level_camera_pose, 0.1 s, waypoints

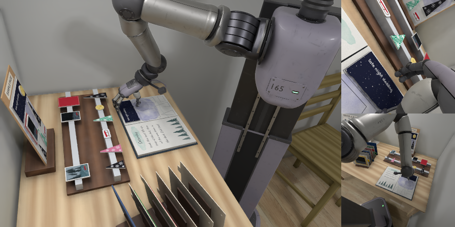R -99 590 792, -7 99 14, -92 0 -40, 63, tips 13 1 104, 20 78 105, 5 77 105, -9 34 55. Base. Camera 623, 7 61 79, 99 -11 0
R475648448493599514408500460063t500500500i500500500m500500500r500500500 B500500500

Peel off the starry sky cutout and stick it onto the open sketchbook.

R475648447494599513408499460039t500514500i500488500m500487500
